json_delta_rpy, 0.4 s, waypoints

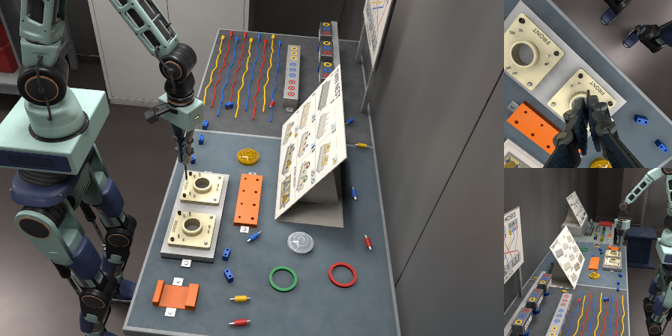R 365 -26 174, -1 -1 -100, -85 52 0, 4. Base. Camera 589 -889 1001, -4 71 -70, 99 9 4

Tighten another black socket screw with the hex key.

{"arm": {"position": {"x": 1.2, "y": 39.4, "z": -9.3}, "rotation": {"roll": 0.7, "pitch": -0.2, "yaw": 48.8}, "grip": 0.00}, "base": {"forward": -0.2, "left": -0.1, "turn_left": 0.0}}
